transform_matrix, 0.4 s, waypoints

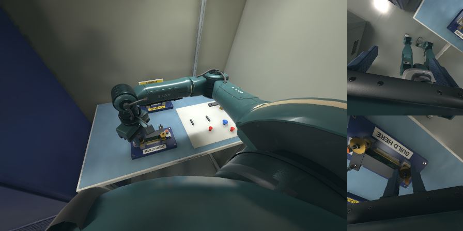R 385 -81 76, 0 0 -100, -49 87 0, 24. L 300 216 337, 0 0 -100, 0 -100 0, 110. Base. Head -34 46. Camera 96 -46 478, 58 -40 -71, -57 -82 0
right matrix: -0.873 -0.488 -0.005 0.385 -0.488 0.873 -0.004 -0.081 0.006 -0.002 -1.000 0.076; gripper: 0.024
left matrix: 1.000 0.001 0.001 0.300 0.001 -1.000 0.000 0.216 0.001 0.000 -1.000 0.337; gripper: 0.110
base: 0.000 0.000 0.000
head: -0.601 0.795

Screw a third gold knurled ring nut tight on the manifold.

right matrix: -0.902 0.431 0.000 0.386 0.431 0.902 -0.001 -0.080 -0.001 -0.001 -1.000 0.076; gripper: 0.000
left matrix: 1.000 0.001 0.001 0.300 0.001 -1.000 -0.001 0.217 0.001 0.001 -1.000 0.337
head: -0.599 0.794
